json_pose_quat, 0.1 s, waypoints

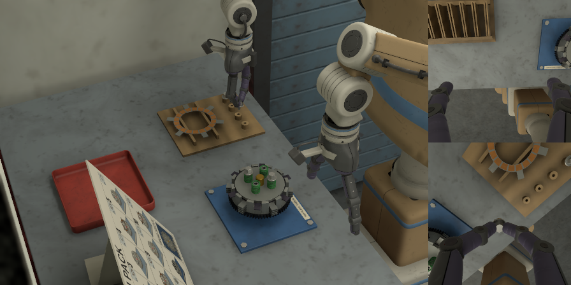R 315 -293 145, 0 1 -100, -75 -66 -1, 6, tips 0 -12 145, 0 11 147. L 347 170 249, 0 0 -100, 0 -100 0, 126, tips 0 75 146, 0 -74 147. Base. Camera 862 920 1128, -28 -71 -64, -92 39 -3
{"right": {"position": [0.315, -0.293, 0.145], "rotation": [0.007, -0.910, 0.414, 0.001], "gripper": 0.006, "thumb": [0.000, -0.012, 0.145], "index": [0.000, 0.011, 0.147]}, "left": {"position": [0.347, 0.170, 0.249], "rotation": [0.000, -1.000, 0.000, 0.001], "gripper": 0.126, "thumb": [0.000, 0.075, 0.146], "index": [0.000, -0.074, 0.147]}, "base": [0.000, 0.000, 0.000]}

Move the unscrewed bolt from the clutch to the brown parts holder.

{"right": {"position": [0.289, -0.372, 0.130], "rotation": [-0.001, -0.802, 0.598, 0.002], "gripper": 0.000, "thumb": [0.000, 0.002, 0.138], "index": [0.000, -0.012, 0.134]}, "left": {"position": [0.346, 0.170, 0.249], "rotation": [0.000, -1.000, 0.000, 0.000]}}
